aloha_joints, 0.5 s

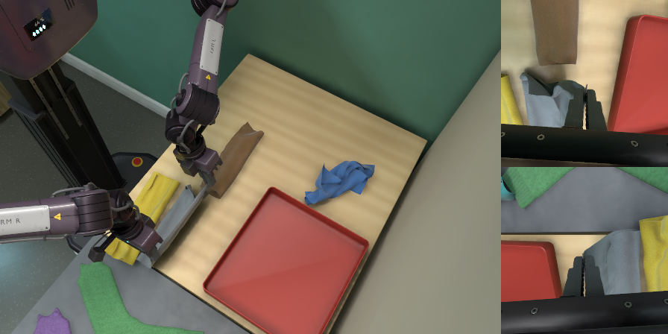R joints 47 53 -77 102 -55 -40 32, 465 -214 927, 31 -1 -95, -95 0 -31, 2. L joints 53 20 -83 87 -68 -50 53, 466 22 926, 31 0 -95, 95 -1 31, 3. Torso joints 907. Base. Camera 817 -381 1957, -24 42 -88, 85 53 2
[0.923, 0.350, -1.440, 1.521, -1.190, -0.864, 0.922, 0.03, 0.819, 0.917, -1.342, 1.783, -0.960, -0.703, 0.564, 0.02, 0.907, 0.000, 0.000, 0.000]

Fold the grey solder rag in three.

[0.951, 0.348, -1.479, 1.519, -1.180, -0.840, 0.945, 0.06, 0.816, 0.916, -1.345, 1.780, -0.954, -0.707, 0.560, 0.00, 0.908, 0.000, 0.000, 0.000]
